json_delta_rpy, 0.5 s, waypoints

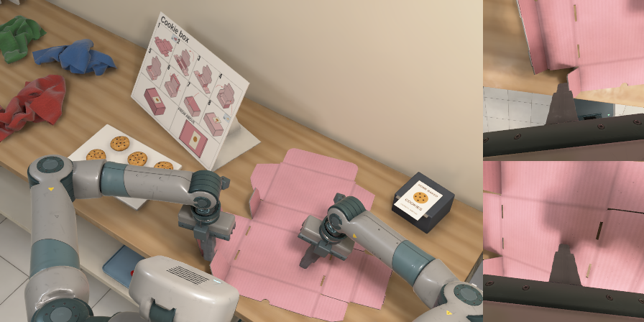R 626 -62 15, 1 34 -94, -1 -94 -34, 0. L 529 163 78, 0 2 -100, 0 -100 -2, 0. Base. Camera -402 -285 1581, 62 24 -75, 33 -94 -2

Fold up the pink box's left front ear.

{"right": {"position": {"x": -0.9, "y": 0.1, "z": -14.1}, "rotation": {"roll": -0.1, "pitch": 0.4, "yaw": 0.0}}, "left": {"position": {"x": 1.1, "y": -76.8, "z": -22.2}, "rotation": {"roll": -4.5, "pitch": 0.2, "yaw": -0.2}}, "base": {"forward": 0.0, "left": -0.1, "turn_left": 0.0}}
